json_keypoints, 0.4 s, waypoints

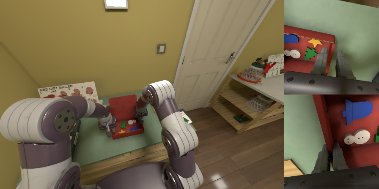R 477 -114 54, 19 1 -98, -1 100 1, 13. L 383 107 123, 8 1 -100, -1 100 0, 24. Base. Camera 23 -19 721, 73 -18 -66, -23 -97 0
{"right": {"points": [454.5, -115.1, 172.3, 477.4, -130.6, 54.4, 477.2, -97.8, 54.6]}, "left": {"points": [373.3, 106.2, 242.5, 382.8, 128.9, 123.0, 383.5, 84.8, 122.8]}, "base": [0.0, 0.0, 0.000]}

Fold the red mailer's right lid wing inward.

{"right": {"points": [455.1, -115.6, 171.5, 478.0, -136.7, 53.5, 477.8, -92.9, 53.8]}, "left": {"points": [382.8, 107.7, 235.0, 393.3, 138.2, 115.6, 393.7, 78.1, 115.4]}, "base": [0.0, 0.1, 0.000]}
